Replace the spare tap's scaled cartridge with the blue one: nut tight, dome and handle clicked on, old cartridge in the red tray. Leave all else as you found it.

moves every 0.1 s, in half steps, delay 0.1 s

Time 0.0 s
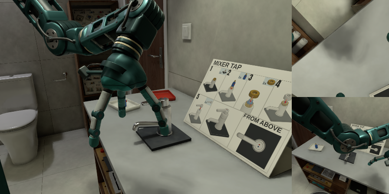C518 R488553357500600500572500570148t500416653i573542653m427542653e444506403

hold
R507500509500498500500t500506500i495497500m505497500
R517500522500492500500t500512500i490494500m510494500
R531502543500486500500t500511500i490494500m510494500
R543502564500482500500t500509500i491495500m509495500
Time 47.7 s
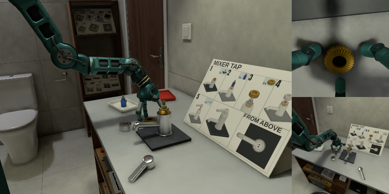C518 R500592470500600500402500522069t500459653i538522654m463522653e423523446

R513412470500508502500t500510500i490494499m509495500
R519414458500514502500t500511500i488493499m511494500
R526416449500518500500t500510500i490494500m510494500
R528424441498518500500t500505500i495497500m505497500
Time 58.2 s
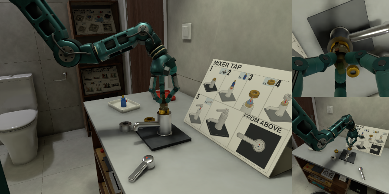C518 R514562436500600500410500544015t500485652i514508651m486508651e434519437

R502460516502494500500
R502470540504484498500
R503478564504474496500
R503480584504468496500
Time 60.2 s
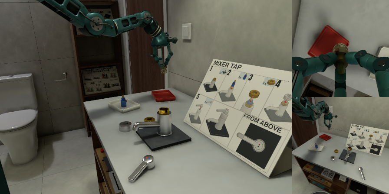C518 R518547536511599511407514467015t500485652i514508651m486508651e446492480

R477494581502486496500i484490491m517490490
R482496558502490496500
R490498533502494498500
R495498513
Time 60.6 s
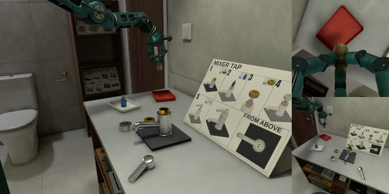C518 R514546550512598512410516460015t500485652i514508651m486508651e446483488

hold
R500500498500500500500
hold
R500502500
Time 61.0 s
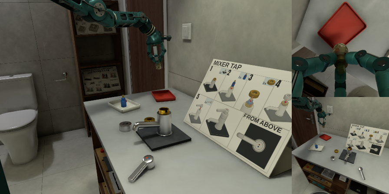C518 R514546550512598512410516460015t500485652i514508651m486508651e446483488

R500512500e500510500
R500522500e500524500
R500534500e500536500
R500544500e502538502
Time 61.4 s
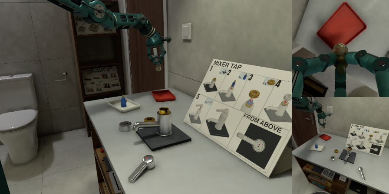C518 R514550550512598512410516460015t500485652i514508651m486508651e446487488

R500550500e502534502
R500544500e502534502
R500540500e502534502
R500536500e500536500
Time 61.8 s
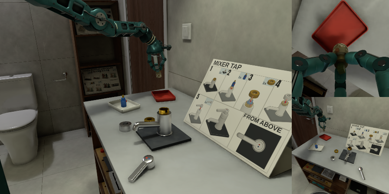C518 R514560550512598512410516460015t500485652i514508651m486508651e446495489

R500534500e500538500
R500536500e500538500
R500538500e500538500
R502536500e500540500
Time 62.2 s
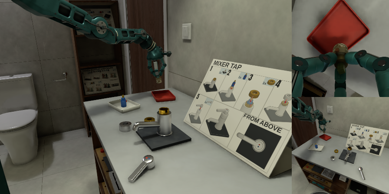C518 R514568550512598512410516460015t500485652i514508651m486508651e446503489

R500540500e500542500
R500540500e500542500
R500540500e500540500
R500540500e500540500
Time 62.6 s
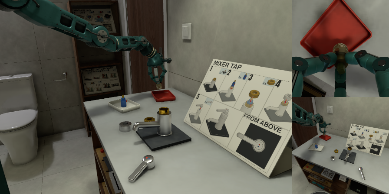C518 R514577550512598512410516460015t500485652i514508651m486508651e446512489

R500538500e500540500
R500536500e500540500
R500536500e500542500
R500528500e498548498
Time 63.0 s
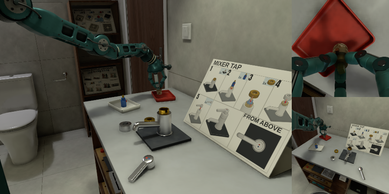C518 R514586550512598512410516460015t500485652i514508651m486508651e446521489

R500516500e498534498
hold
hold
hold
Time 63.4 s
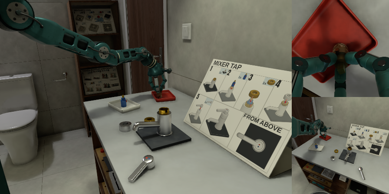C518 R514589550512598512410516460015t500485652i514508651m486508651e446525488

hold
Rt500512494i486491492m515492492
Rt500505498i494496497m506497497
Rt500499500i501500500m499500500
Rt500499500
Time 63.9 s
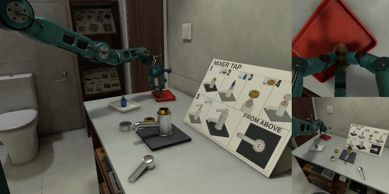C518 R514589550512598512410516460016t500484652i515509652m486508652e446525488

Rt500498500i501501500m499501500
Rt500498500i502501500m499501500
Rt500495500i504502500m496502500
Rt500493500i506503500m494504500
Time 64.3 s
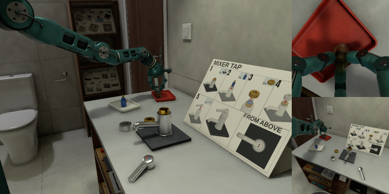C518 R514589550512598512410516460021t500482652i517510652m484509652e446525488

Rt500493500
hold
hold
Rm499501500
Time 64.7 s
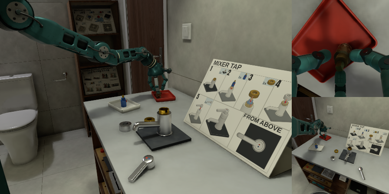C518 R514589550512598512410516460036t500474652i522513652m478513652e446525488

hold
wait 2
R500492500e500490500
R500480500e500478500
R500466500e500466500
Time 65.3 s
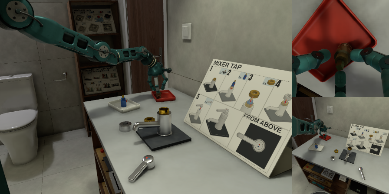C518 R514586550512598512410516460036t500474652i522513652m477513652e446523488

R500456498e500462498
R500448498e498462498
R500450498e498462498
R500454500e500458500
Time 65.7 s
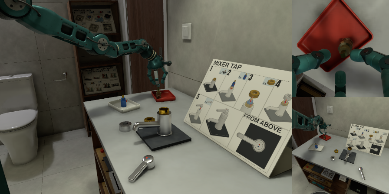C518 R514576550512598512410516460036t500474652i522513652m477513652e446515488

R500458500e500458500
R500458500e500458500
R500458500e500456500
R500458500e500456502
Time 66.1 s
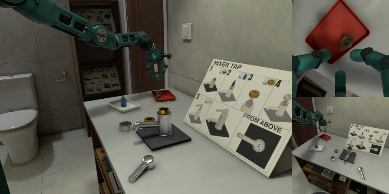C518 R514567550512598512410516460036t500474652i522513652m477513652e446505488

R500458500e500458500
R500456500e500458500
R500458500e500456500
R500458500e500456500
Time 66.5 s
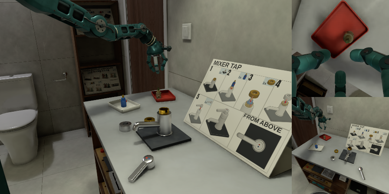C518 R514557550512598512410516460036t500474652i522513652m477513652e446496488

R500458500e500458500
R500460500e500458500
R500464500e500458502
R500470500e500456502
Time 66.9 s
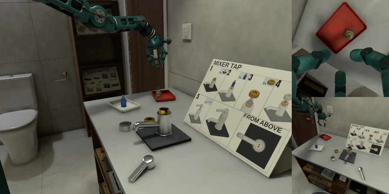C518 R514548550512598513410516460036t500474652i522513652m477513652e446486488

R500482500e500470502
R500494500e500488500
hold
hold
R483508494498504502500
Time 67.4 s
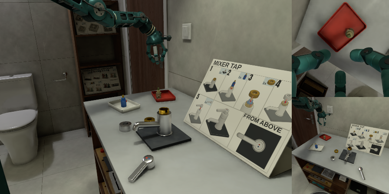C518 R514546550512598512410516460036t500474652i522513652m477513652e446482488

R462518484498510504500
R438528471499516506500
R421536463497520506500
R412542455495522509500
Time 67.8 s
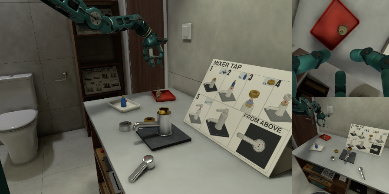C518 R504551545510599511406513468036t500474652i522513652m477513652e437498483

R410544454495524509500
R412546450495524509500
R412548448493524509500
R414546447493526509500
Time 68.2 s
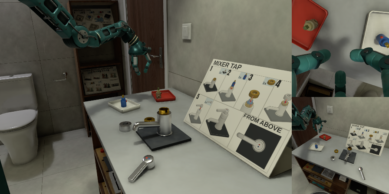C518 R485561535506600506401507485036t500474652i522513652m477513652e424512475

R418548447493524509500
R428558452493520507500
R443564460495518507500
R467558476496512504500
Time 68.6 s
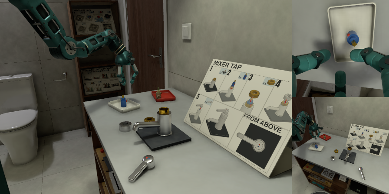C518 R468572524501600501400501501036t500474652i522513652m477513652e414520467

R487546491
R498524498
hold
R500500500
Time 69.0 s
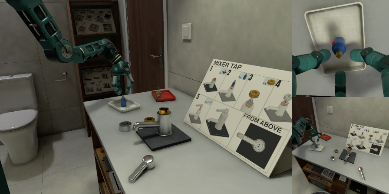C518 R465580522500600500400500505036t500474652i522513652m477513652e413520466

hold
R500502500t500502500i499499500m502499500
R502510500t500503499i497498499m503498499
R502522500t500509497i489494496m511494496
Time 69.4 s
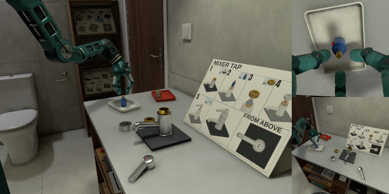C518 R465581521500600500400500505033t500475652i521512652m479512652e413520466

R502528500t500501500i499499500m501499500
R502530500t500506498i493496497m507496497
R502528500t500496502i505503503m495503503
R500522498
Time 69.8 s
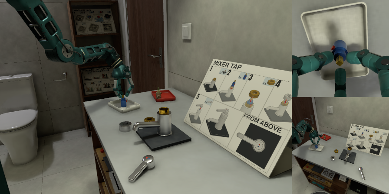C518 R465588522500600500400500505021t500480651i516509650m484509650e414520466

R498512498
hold
R500502500
Rt500503500i497498500m503498500
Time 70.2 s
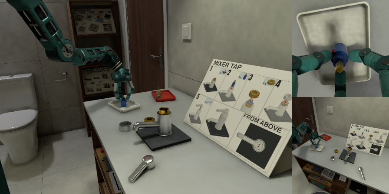C518 R465589521500600500400500505031t500476652i521512653m479512653e414520467

Rt500505500i495497500m505497500
Rt500505500
R500498500t500505500i495497500m505497500
Rt500502499i496498498m504498498
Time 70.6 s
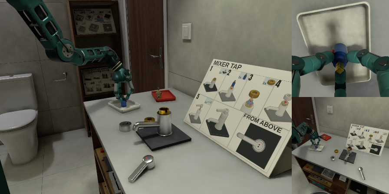C518 R465589521500600500400500505020t500482653i516509653m484509653e414520467

Rt500508496i489493494m512493494
Rt500513494i483490490m517490490
Rt500516492i481489488m519489488
Rt500517491i479488486m521488486
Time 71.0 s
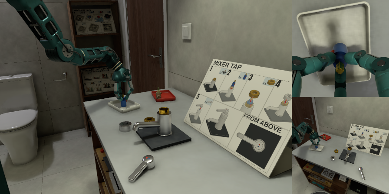C518 R465589521500600500400500505016t500483652i514508652m486508652e414520467

R500500500i479488487
hold
R500496500
R500480500
R502462498
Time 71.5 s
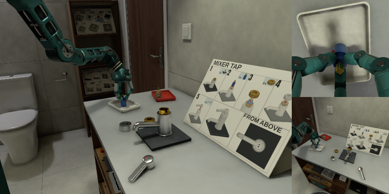C518 R465588521500600500400500505015t500484651i513508651m487508652e414520466

R511440491500504500500
R522426479500508500500
R542434461500514500500
R560454441498520500500
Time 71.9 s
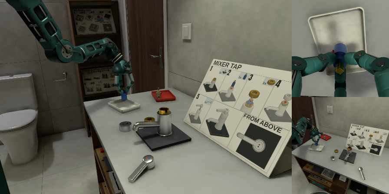C518 R469575518500600501400500509015t500484651i513508651m487508652e415521464

R569468430498524500500
R568474424500524500500
R564476420500524500500
R557476417498524500500
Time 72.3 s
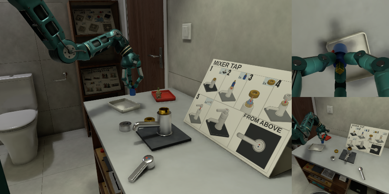C518 R483568503500600501404500526015t500484651i513508651m487508652e421520460

R553476416498526500500
R548476412500526500500
R544476409500524500500
R542476407498524498500
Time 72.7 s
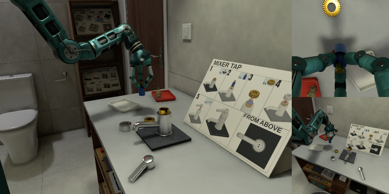C518 R496562481500600501411499546015t500484651i513508651m487508652e426520454

R536476405498524498500
R531476404500526500500
R529478404500526500500
R531480404498528500500
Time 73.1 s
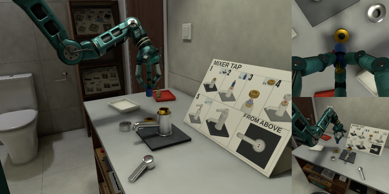C518 R502558463500600501420499561015t500484651i513508651m487508652e431520447

R536486405498530500500i480487487m520487487
R540494411498532500500i480487487m520487487
R538502423498528500500i481487487m520487487
R532506440500524498500i481487487m520487487
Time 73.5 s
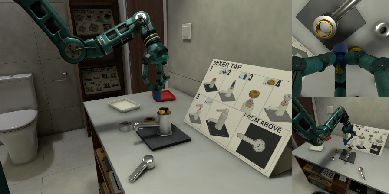C518 R511556441499600500438499578015t500484651i513508651m487508652e438516442

R516516466500514498500i481487487m520487487
R505524487i481487487m520487487
R500518498498502500500i481487487m520487487
Ri481487487m520487487
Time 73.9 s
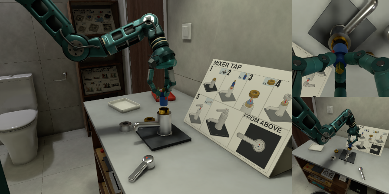C518 R514560436500600500443500582015t500484651i513508651m487508652e440516440

Rt500517491i481487487m520487487
Ri481487487m520487487
Ri481487487m520487487
R502502500i481487487m520487487
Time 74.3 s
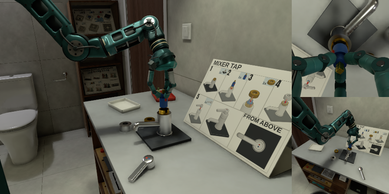C518 R514560436500600500443500583015t500484651i513508651m487508652e440516440

R502506502500502500500i481487487m520487487
R502512502i481487487m520487487
R502516500500502500500i481487487m520487487
R500522500i481487487m519487487
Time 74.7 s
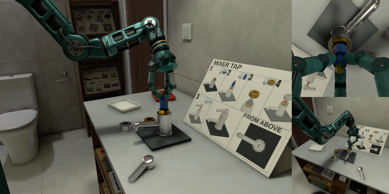C518 R514562436500600500444500583015t500484651i513508651m487508652e440515440

R500524500i481487487m519487487
R498526500i481487488m519486487
R498526500i481487487m520486487
R500526500i481487487m519486487
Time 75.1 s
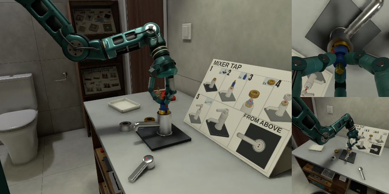C518 R514567436500600500445500583015t500484651i513508651m487508652e439516440

R500522500i481487487m519486487
R500512500i481487488m519486487
R500504500i481487488m519486487
Ri481487487m519486487
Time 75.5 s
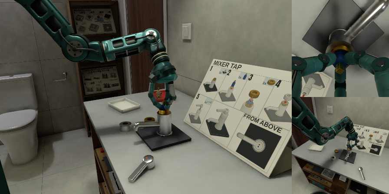C518 R514571436500600500445500583015t500484651i513508651m487508651e439516440

Ri481486487m519486487
Rt500513494i485490491m515489491
R500502500t500504498i495496497m505496497
R500500500t500499500i501500500m499500500
Rt500499500
R500498500t500498500i501501500m499501500
R500482500t500498500i502501500m498501500
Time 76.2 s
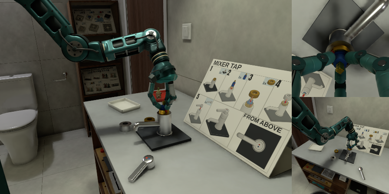C518 R514571436500600500445500583019t500481652i515509652m485509652e439516440

R498464504t500494500i506503500m494503500
R492454521500496500500t500494500i507504500m493504500
R483456544500490500500t500498500i503502500m497502500
R471476568500486500500t500495500i505503500m494503500
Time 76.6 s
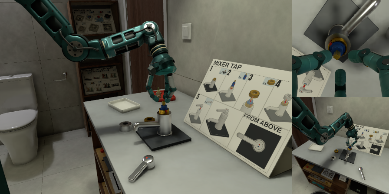C518 R511561443500600500441500581032t500476652i521512652m479512652e438516442

R463502585500480500500t500490501i509505501m491505501
R461530587500474500500t500485501i513507501m487507501
R465550580500472500500
R470568572500470502500
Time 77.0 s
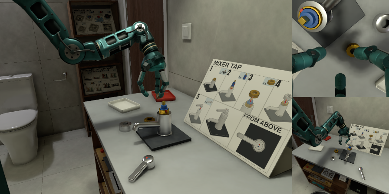C518 R503569461500600499426501568060t500461653i533519653m467519653e431520447

R473576561502470502500
R479582543502478500500
R485580528502486498500
R492564515
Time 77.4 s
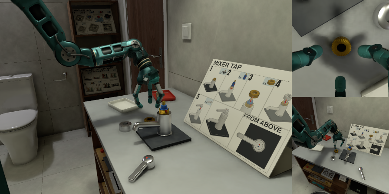C518 R499586469500600500417500556062t500460653i534520653m466519653e426521449

R496544504502498500500
R500522500
hold
hold
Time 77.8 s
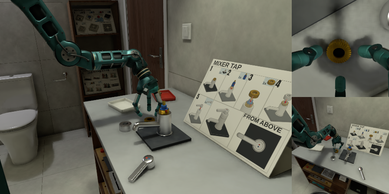C518 R499590470500600500417500556062t500460653i534520653m466520653e427521450

hold
R502512500t500501500i499499500m501499500
R504524500t500505498i494497498m506497498
R504528500t500503500i498499500m502499500
R502530502t500501500
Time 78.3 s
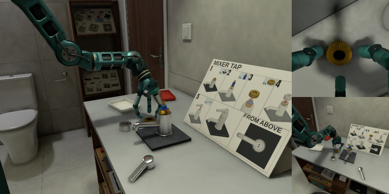C518 R500595470500600500417500556055t500464652i531518652m470518652e428520450

R500528502
R500522500
R500512500
hold
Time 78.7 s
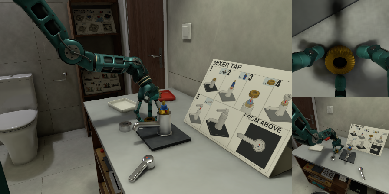C518 R500599470500600500417500556057t500463652i532518653m468518653e430519451

hold
Rt500503500i497498500m503498500
Rt500505500i495497500m505497500
Rt500505500m505497500
Rt500505500i495497500m504497500
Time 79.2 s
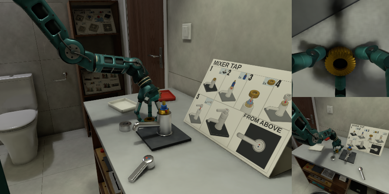C518 R500599470500600500417500556047t500468652i527516653m473516653e430519451

Rt500503499i495497498m505497498
Rt500510497i487492495m513492495
Rt500515494i480488490m520488490
Ri482489492m518489492
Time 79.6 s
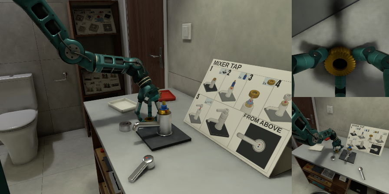C518 R500599470500600500417500556041t500471652i525514652m475514652e430519451

Rt500513496i483490493m517490493
Rt500512496i484491493m516491493
hold
R500496500t500511496i485491494m514492494
R500482500t500510496i486492494
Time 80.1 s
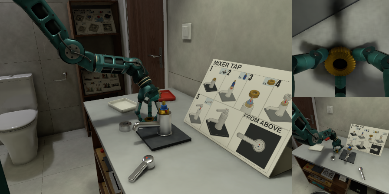C518 R500599470500600500417500556041t500471652i525514652m475514652e430519451

R500464498
R502440496m513492495
R505422489m514492494
R511412477t500511496i485491494m515491494
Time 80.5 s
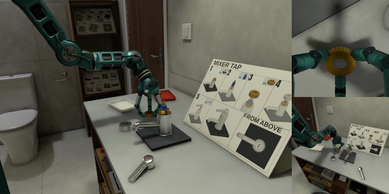C518 R500587469501600500417500556041t500471652i525514652m475514652e427521449

R516412464
R521414455
R522420449
R525428439
